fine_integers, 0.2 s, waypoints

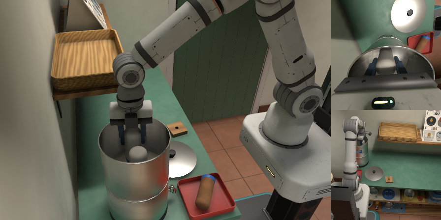R 587 -3 264, 0 0 -100, -99 16 0, 46. Camera 664 576 797, -23 -77 -59, -96 27 2
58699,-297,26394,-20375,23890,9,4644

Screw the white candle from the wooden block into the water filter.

58709,-294,26376,-13868,28171,3,3684
